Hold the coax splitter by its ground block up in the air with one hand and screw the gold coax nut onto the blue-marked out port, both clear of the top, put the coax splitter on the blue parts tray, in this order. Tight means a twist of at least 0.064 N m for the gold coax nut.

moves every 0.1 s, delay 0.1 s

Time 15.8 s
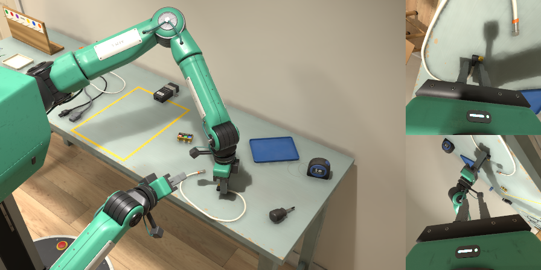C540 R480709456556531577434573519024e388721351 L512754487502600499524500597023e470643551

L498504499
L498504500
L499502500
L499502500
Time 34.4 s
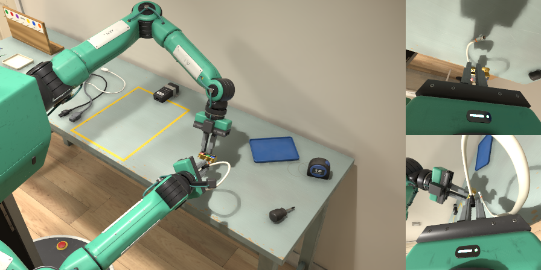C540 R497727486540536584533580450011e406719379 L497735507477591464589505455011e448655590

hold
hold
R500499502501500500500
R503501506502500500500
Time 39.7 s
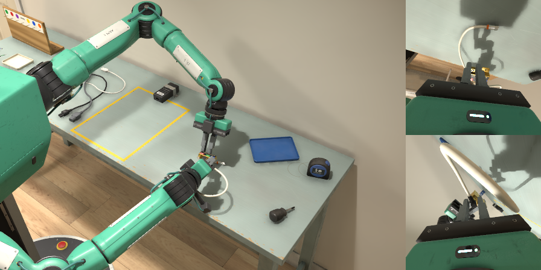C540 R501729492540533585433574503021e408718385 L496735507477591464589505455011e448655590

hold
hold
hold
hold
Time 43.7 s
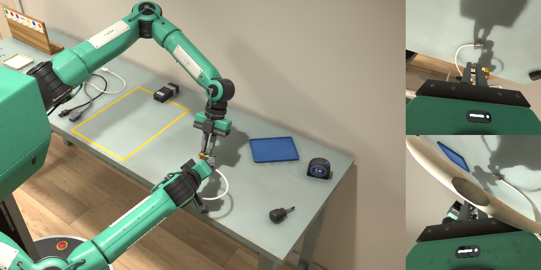C540 R501729492540533586431572505017e408718385 L496735507477591464589505455011e448655590

R499499500490493481500
R498499500482485462500
R498499500478482454500
R498499499477482452500
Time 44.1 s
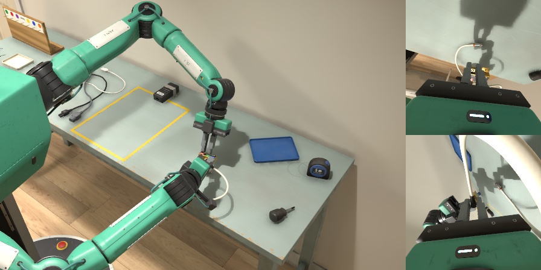C540 R501729492540534585461591482017e408719385 L496735507477591464589505455011e448655590

R498498500477481452500
R499499500479482455483
R499499500487489472500
R499498500497498493500
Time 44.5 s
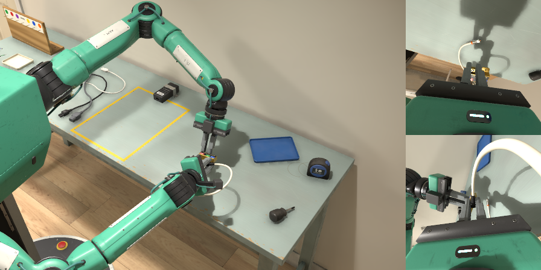C540 R501729492540533586530583454011e407720386 L496735507477591465589505455011e448655590

R498498499509507518500
R498498499518514538500
R499498500522518546500
R499498500522519547500
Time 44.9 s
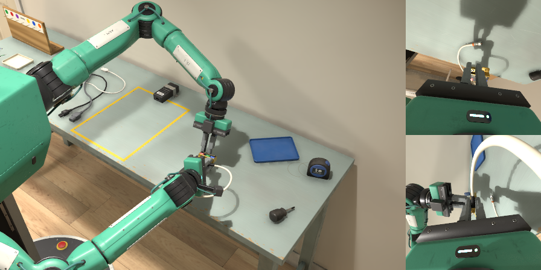C540 R501729492540533585495594466011e407720386 L496735507477591464589505455011e448655590

R498499500523519547500
R498499499520516541510
R498499499504503509506
R499499499487490473500
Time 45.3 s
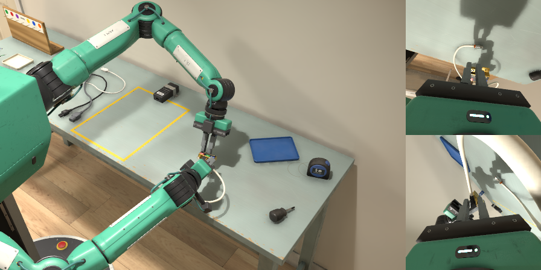C540 R501729492540534585437577499019e408718385 L496735507477591464589505455011e448655590

R499499500479483455500
R498498500477481452500
R498498500477481452500
R498498500479482455483
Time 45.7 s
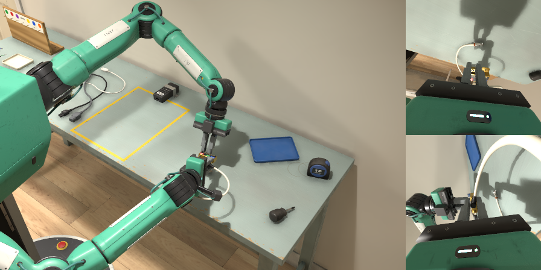C540 R501729492540534585498593464017e407719386 L496735507477591464589505455011e448655590

R499499500487489472500
R499499500497498493500
R499499500509507518500
R498498500518515537500
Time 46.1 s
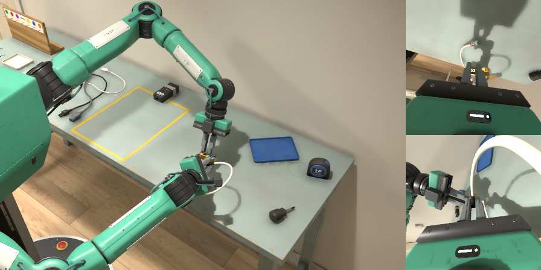C540 R501729492540533585529584454011e407720386 L497735507477591465589505455011e448655590

R498498500522518546500
R499498500523518547500
R499499500523518548500
R498499500520516541510
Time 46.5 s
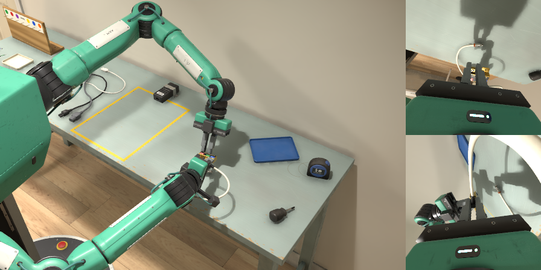C540 R501729492540533586459590484011e408719385 L497735507477591464589505456011e448655590

R498499500504504508506
R498499500487490473500
R499498499479483456500
R499499499477481452500
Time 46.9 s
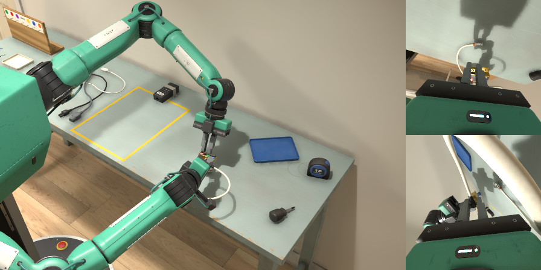C540 R501729492540533585461590483017e408718385 L496735507477591464589505455011e448655590

R499499499477481451500
R498499500478483455483
R498498500486489472500
R498498500497497493500
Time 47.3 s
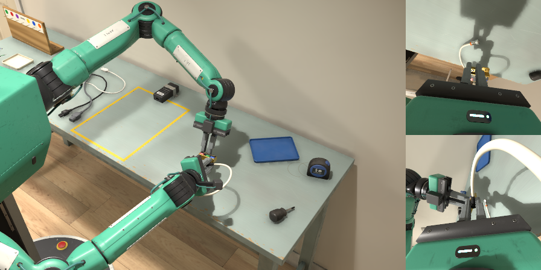C540 R501729492540533585530583453011e407720386 L496735507477591464589505455011e448655590

R499499500509507519500
R499499500518515538500
R498498500522518546500
R498498500522519547500
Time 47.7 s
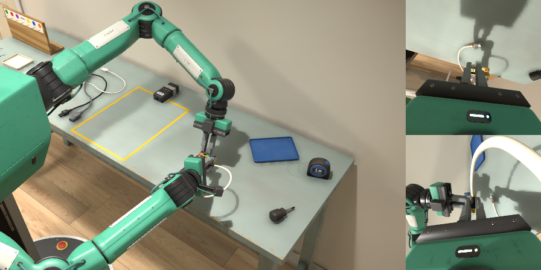C540 R501729492540533585494594466011e407720386 L496735507477591464589505455011e448655590

R498498500522519547500
R499499500520516541510
R499499500505503508506
R498499500487490473500
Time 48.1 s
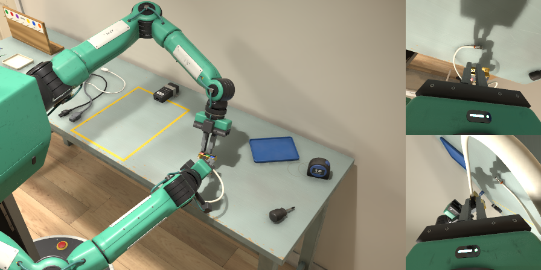C540 R501729492540533585437577499021e408718385 L496735507477591464589505455011e448655590

R498499500478483455500
R499499499477481452500
R499499499477481452500
R498498500479483456483
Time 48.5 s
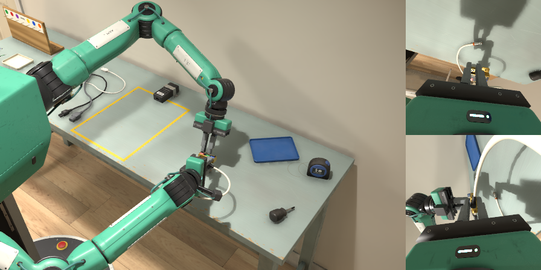C540 R501729492540534585498593464017e407719386 L496735507477591464589505455011e448655590

R498498500487489472500
R499498500497497493500
R499498500509507518500
R498498500518515537500
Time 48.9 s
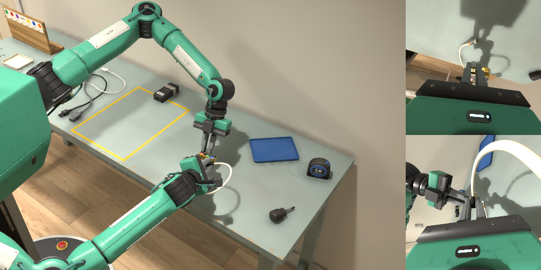C540 R501729492540533585528584454011e407720386 L497735507477591464589505455011e448655590

R498498500522518546500
R498498500523518547500
R499499500523519547500e500500502
R499499500520516541510
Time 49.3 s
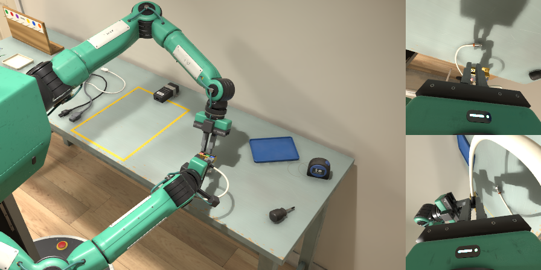C540 R501729492540533585459590484011e408719385 L496735507477590464589505455011e448655590

R498498499504503509506
R498499499487490473500
R499499499479483455500
R499499500477481452500
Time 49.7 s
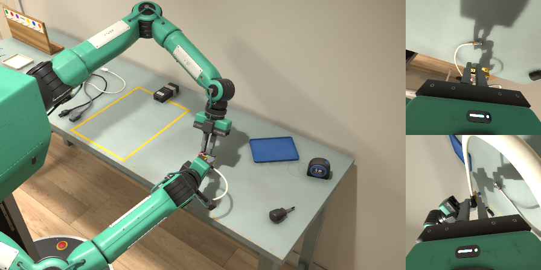C540 R501729492540533585461591483017e407719385 L496735507477591464589505455011e448655590

R499498500477481452500
R498499500479483455482
R498499499487489472500
R498499500496497493500
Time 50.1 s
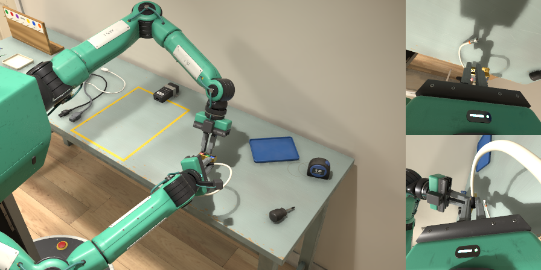C540 R501729492540533585530583454011e407720386 L496735507477591465589505455011e448655590

R499498500508507518500
R498499500518515537500
R498499500522518546500
R498498500523518547500
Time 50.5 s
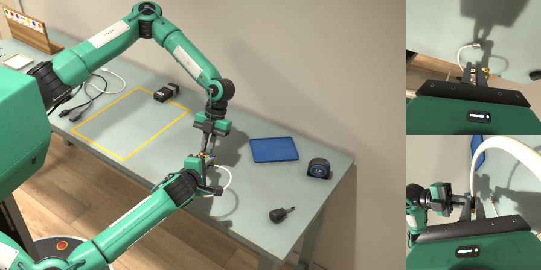C540 R501729492540533585495594466011e407720386 L496735507477591464589505455011e448655590

R498498500523519548500
R498498500520516541510
R498498500504503508506
R499499499487489473500
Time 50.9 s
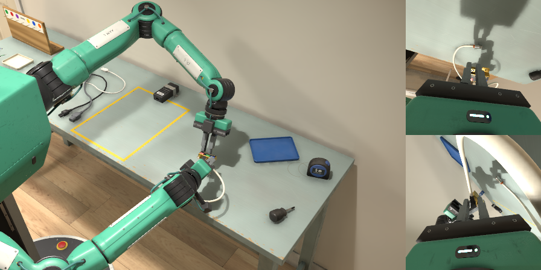C540 R501729492540533585437577499020e408719385 L496735507477591464589505455011e448655590

R499499499479483456500
R498499499477482452500
R498499500477481451500
R499499500478482455500
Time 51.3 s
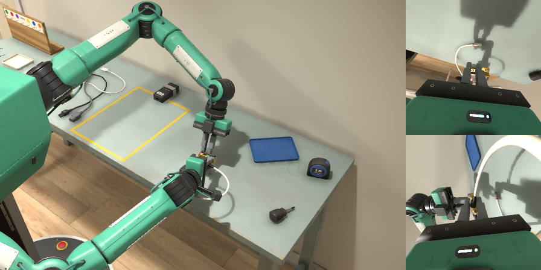C540 R501729492540533585498593464017e407720386 L496735507477591464589505455011e448655590

R499499500486489472500
R499498500495496489500
R498498499
hold
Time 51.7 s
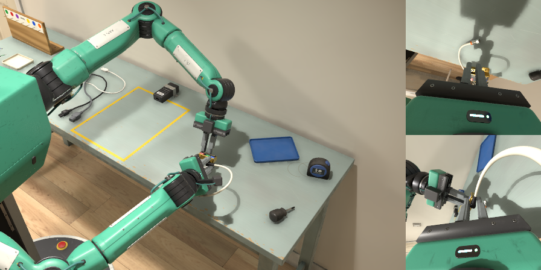C540 R501729492540533585534581452017e407720386 L496735507477591464589505455011e448655590

hold
hold
R499498500500500500483
R498498500501500500500
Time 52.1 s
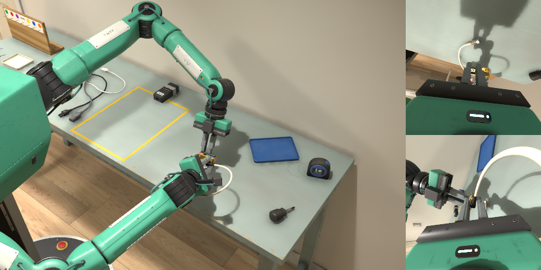C540 R501729492540533585534581452015e407720386 L496735507477591464589505455011e448655590

R498498500503502503500
R498499500511508519500
R498499500519514537500
R498499500523517546500
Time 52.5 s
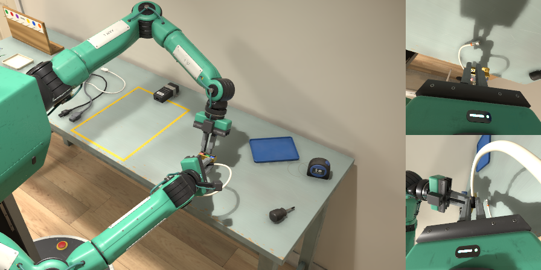C540 R501729492540532586514590459011e407721386 L496735507477591465589505455011e448655590

R498498500523518547500
R498498500523518547500
R498498500520515541510
R498498500505503509506
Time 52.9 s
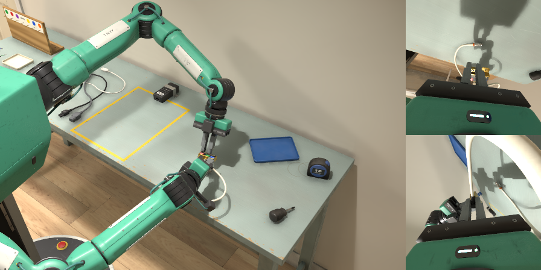C540 R501729492541532585444583495012e407719385 L496735507477591464589505455011e448655590

R499499500487490473500
R499499499478484455500
R498499499477482452500
R498499499477482452500
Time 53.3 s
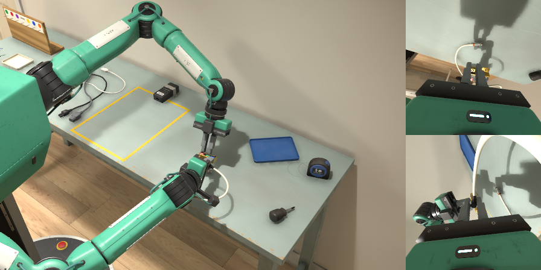C540 R501729492541532585480594474017e407720386 L496735507477591464589505455011e448655590

R499499500478483455483
R499498500486490472500
R498498500497498493500
R498498500509507518500
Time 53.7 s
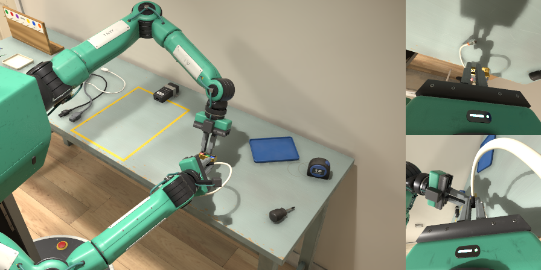C540 R501729492541532585533582453011e407721386 L496735507477591464589505455011e448655590

R498498500519514537500
R499498500523517546500
R499499500523517547500
R498499500523518548500
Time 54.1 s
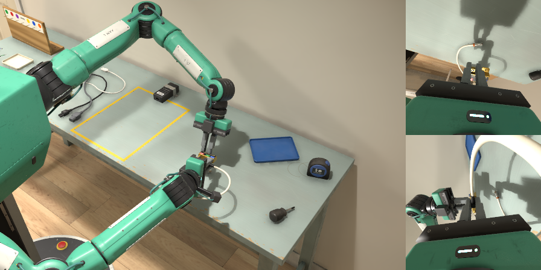C540 R501729492541532586477594475011e407720386 L497735507477591464589505455011e448655590

R498499500520516541510
R498498500505503508506
R499498500487490473500
R499499499478483456500
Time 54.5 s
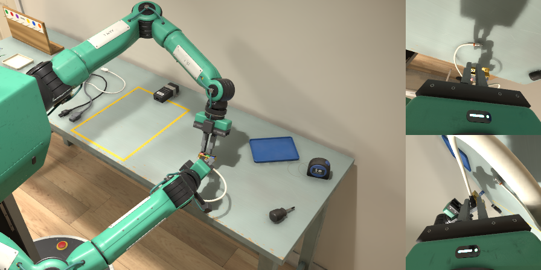C540 R501729492541532586446584494017e407719385 L496735507477591464589505455011e448655590

R498499499477482452500
R498499499477482452500
R498498500478483455483
R499498500486489471500
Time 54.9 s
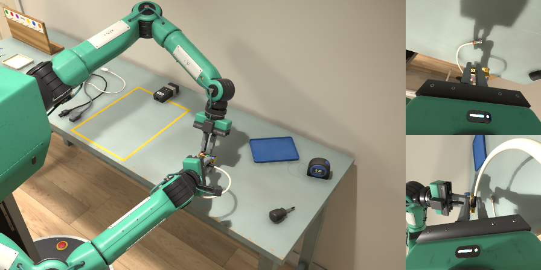C540 R501729492541532586517589458012e407721386 L496735507477591464589505455011e448655590

R499499500497498493500
R499499500509507518500
R498498500518514537500
R498498500523517546500
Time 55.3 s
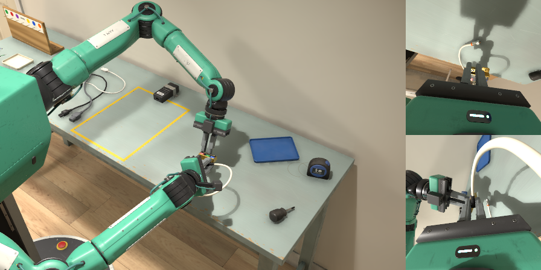C540 R501729492540532586515590459011e407721386 L497735507477591464589505455011e448655590

R498498500524518548500
R499499500523518548500
R499499500520515541510e501500503
R498499500504503508506
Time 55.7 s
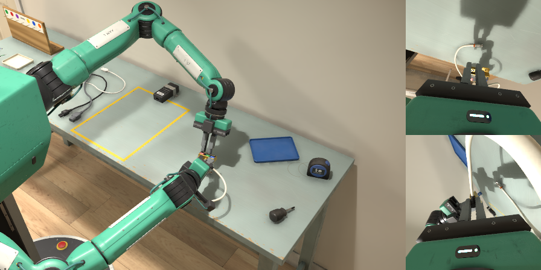C540 R501729492541532585444583495011e407719385 L497735507477591464589505456011e448655590

R498498500487490473500
R498498499479483455500
R498499499477482452500
R499499500477482452500
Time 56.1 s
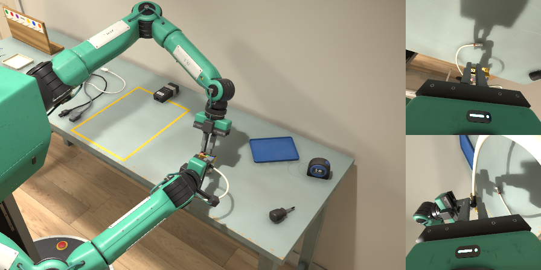C540 R501729492540532586480595474017e407721386 L496735507477591464589505455011e448655590

R499498500478484455483
R499499500486490472500
R498498500497497493500
R498498500509507518500
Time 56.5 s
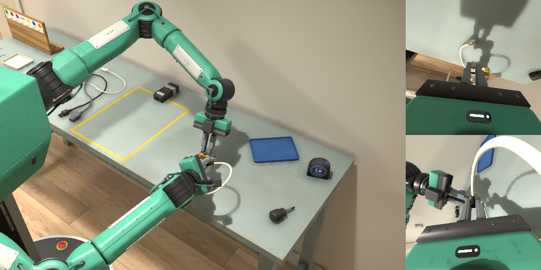C540 R501729492541532585533582453011e407721386 L496735507477591464589505455011e448655590

R498499500518514537500
R498498500523517546500
R499499500524518547500
R498498500523518547500
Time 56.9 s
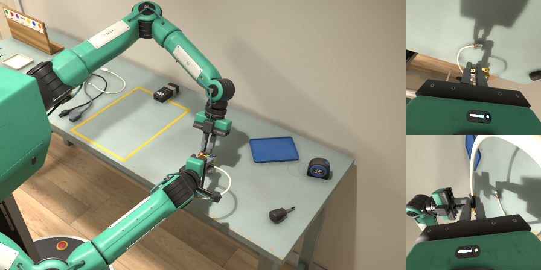C540 R501729492541532585477594476011e407721386 L496735507477591464589505455011e448655590

R498498499520515541510
R498498500505503509506
R499499500487490473500
R499499499478483455500
